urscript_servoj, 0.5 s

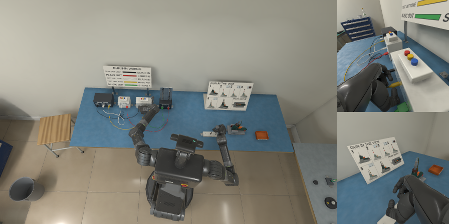R joints 1 37 -5 127 15 -72 87, 457 -283 171, 47 44 -77, 68 -73 0, 10, tips 18 29 106, 18 65 108, 6 43 74, -10 40 66, -21 39 60. L joints 44 27 -46 61 1 -87 135, 591 395 32, 44 10 -89, 21 -98 -1, 10, tips 18 -29 107, 18 -65 108, 7 -43 73, -10 -39 64, -21 -39 59. Torso joints 368. Base. Camera -339 75 1710, 49 4 -87, 18 -98 5
servoj([0.0210, 0.6508, -0.0891, 2.2218, 0.2548, -1.2638, 1.5131]) # right
rq_move(229) # right
set_thumb([0.018, 0.029, 0.106]) # right
set_index([0.018, 0.065, 0.108]) # right
set_middle([0.006, 0.043, 0.074]) # right
set_ring([-0.010, 0.040, 0.066]) # right
set_little([-0.021, 0.039, 0.060]) # right
servoj([0.7627, 0.4675, -0.7946, 1.0614, 0.0226, -1.5159, 2.3489]) # left
rq_move(228) # left
set_thumb([0.018, -0.029, 0.107]) # left
set_index([0.018, -0.065, 0.108]) # left
set_middle([0.007, -0.043, 0.073]) # left
set_ring([-0.010, -0.039, 0.064]) # left
set_little([-0.021, -0.039, 0.059]) # left
set_torso([0.368])
set_base([0.000, 0.000, 0.0000])

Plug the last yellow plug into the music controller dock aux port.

servoj([0.0240, 0.6523, -0.0881, 2.2248, 0.2577, -1.2687, 1.5132]) # right
set_middle([0.006, 0.044, 0.074]) # right
servoj([0.6882, 0.6179, -0.7663, 1.4635, 0.0825, -1.7592, 2.3618]) # left
set_middle([0.007, -0.043, 0.074]) # left
set_ring([-0.010, -0.041, 0.066]) # left
set_little([-0.021, -0.039, 0.060]) # left
set_torso([0.367])
set_base([0.000, 0.000, 0.0001])
